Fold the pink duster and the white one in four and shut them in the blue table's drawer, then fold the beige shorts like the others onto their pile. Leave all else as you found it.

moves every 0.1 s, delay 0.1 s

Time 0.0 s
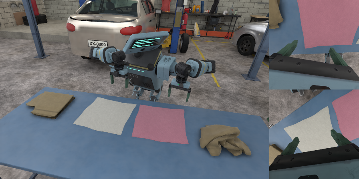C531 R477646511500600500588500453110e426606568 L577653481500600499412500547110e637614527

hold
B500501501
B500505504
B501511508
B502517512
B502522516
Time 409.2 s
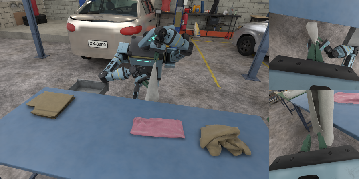C531 R538679565565544438431500428024e431681613 L543613550493600501404493528002e608596579

hold
hold
hold
hold
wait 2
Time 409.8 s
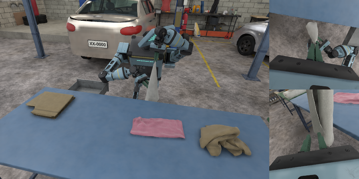C531 R538679565565544438431500428024e431681613 L543613550493600501404493528002e608596579

hold
hold
hold
hold
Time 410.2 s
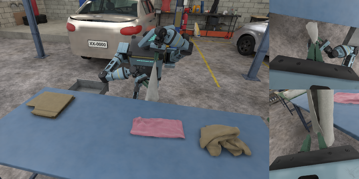C531 R538679565565544438431500428024e431681613 L543613550493600501404493528002e608596579

hold
hold
hold
hold
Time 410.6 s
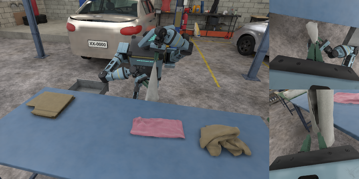C531 R538679565565544438431500428024e431681613 L543613550493600501404493528002e608596579

hold
hold
hold
hold
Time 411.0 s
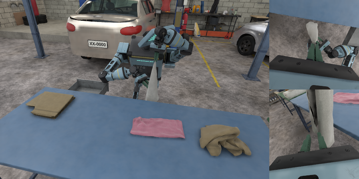C531 R538679565565544438431500428024e431681613 L543613550493600501404493528002e608596579

hold
hold
hold
hold
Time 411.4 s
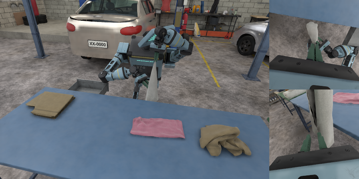C531 R538679565565544438431500428024e431681613 L544613550493600501404493528002e608596579

hold
hold
hold
hold
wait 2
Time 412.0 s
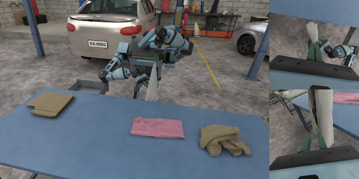C531 R538679565565544438431500428024e431681613 L544613550493600501404493528002e608596579

hold
hold
hold
hold
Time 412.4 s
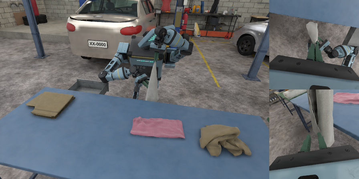C531 R538679565565544438431500428024e431681613 L544613550493600501404493528002e608596579

hold
hold
hold
hold
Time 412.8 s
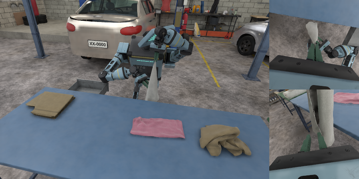C531 R538679565565544438431500428024e431681613 L543613550493600501404493528002e608596579

hold
hold
hold
hold
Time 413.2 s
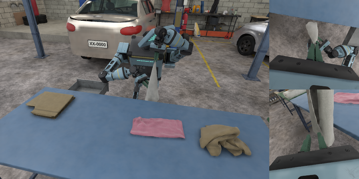C531 R538679565565544438431500428024e431681613 L543613550493600501404493528002e608596579

hold
hold
hold
R500498500
R500495499
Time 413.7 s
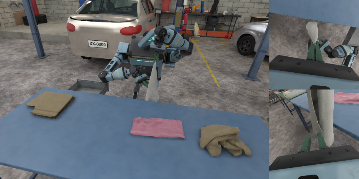C531 R538679565565544438431500428024e431681613 L543613550493600501404493528002e608596579

R500490498e499490494
R499486497500500500503
R499484497
R500483496
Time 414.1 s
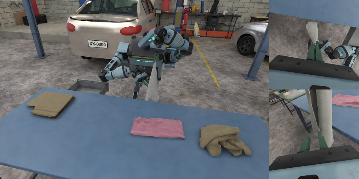C531 R538674564565544438431500428027e431677611 L544613550493600501404493528002e608596579

R500484497
R500485497
R500488498
R500493498
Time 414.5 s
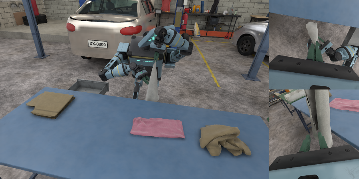C531 R538667563565544438431500428027e431673609 L543613550493600501404493528002e608596579

R501498497
R504501496
R507504494
R508506491
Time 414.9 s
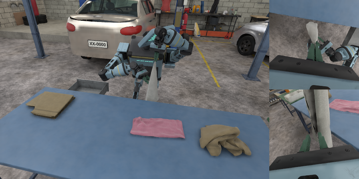C531 R540667561565544438431500428027e433673607 L543613550493600501404493528002e608596579

R509507490
R509506490
R507504493
R504503495
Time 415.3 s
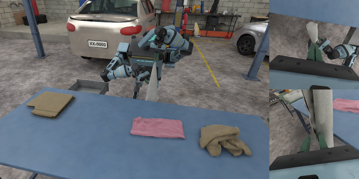C531 R543669557565544438431500428027e437674605 L544613550493600501404493528002e608596579

R502502498
Re500497499
hold
hold
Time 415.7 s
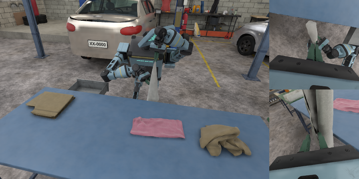C531 R544670557565544438431500428027e438673605 L543613550493600501404493528002e608596579

R500500500
hold
hold
hold
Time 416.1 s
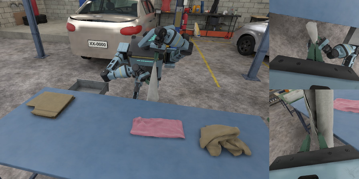C531 R544670557565544438431500428027e438673605 L543613550493600501404493528002e608596579

hold
hold
hold
hold
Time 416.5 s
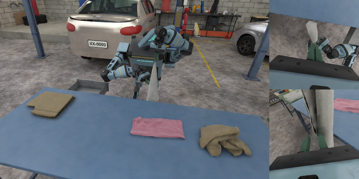C531 R544670557565544438431500428027e438673605 L544613550493600501404493528002e608596579

hold
hold
hold
hold
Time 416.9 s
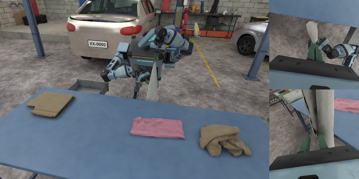C531 R544670557565544438431500428027e438673605 L544613550493600501404493528002e608596579

hold
hold
hold
hold
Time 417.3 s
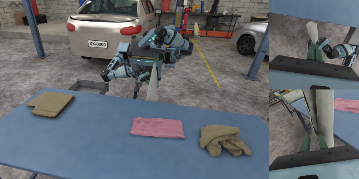C531 R544670557565544438431500428027e438673605 L544613550493600501404493528002e608596579

hold
hold
hold
hold
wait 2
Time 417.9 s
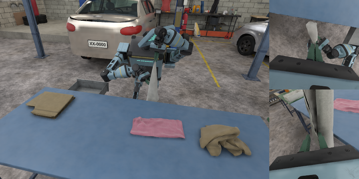C531 R544670557565544438431500428027e438673605 L543613550493600501404493528002e608596579

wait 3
R500501500
R500503500
R499506501
R499507502
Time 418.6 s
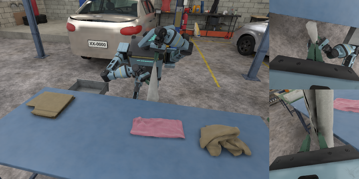C531 R544671557565544438431500428027e437674606 L544613550493600501404493528002e608596579

R499509502
R499511502
R499512503
R499511503
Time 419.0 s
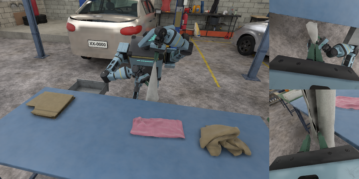C531 R543675558565544438431500428027e437678608 L543613550493600501404493528002e608596579

R498511502
R498512502
R499510502
R500508502
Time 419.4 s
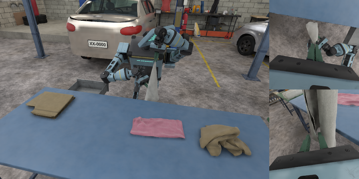C531 R543680559565544438431500428027e436681610 L543613550493600501404493528002e608596579

R500506501
R499504501
hold
hold
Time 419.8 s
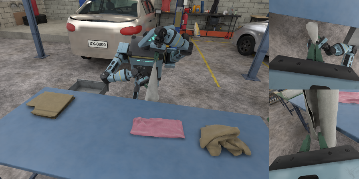C531 R542682559565544438431500428027e436682611 L544613550493600501404493528002e608596579

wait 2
R500500500500500500497
R500500499
R499500498500500500493
R499500497
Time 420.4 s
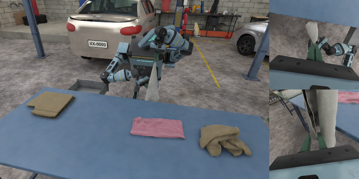C531 R542682559565544438431500428017e435682611 L544613550493600501404493528002e608596579

R498500496500500500496e499494498
R499500497
R499500497500500500493
R498500497501500500493
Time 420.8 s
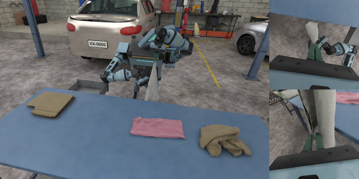C531 R542682557565544438431500428006e435680611 L543613550493600501404493528002e608596579

R496499497500500500495
R497500498
hold
hold
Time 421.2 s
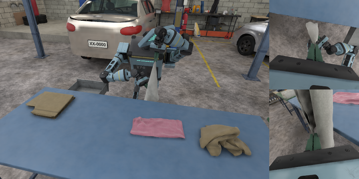C531 R541682556565544438431500428002e434680611 L543613550493600501404493528002e608596579

hold
hold
hold
hold
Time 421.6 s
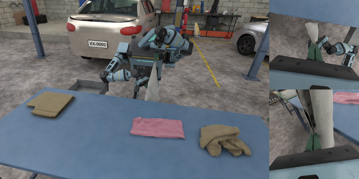C531 R541682556565544438431500428002e434680611 L544613550493600501404493528002e608596579

hold
hold
hold
hold
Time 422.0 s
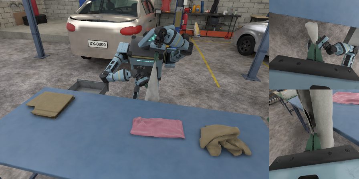C531 R541682556565544438431500428002e434680611 L544613550493600501404493528002e608596579

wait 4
R498499501501500500500 L500500500500499499500
R495498503501499501500 L500501499501497500500
R490496506502498502500 L500502499501494500500
R486494507502498502500 L501503499501492500500e503498502
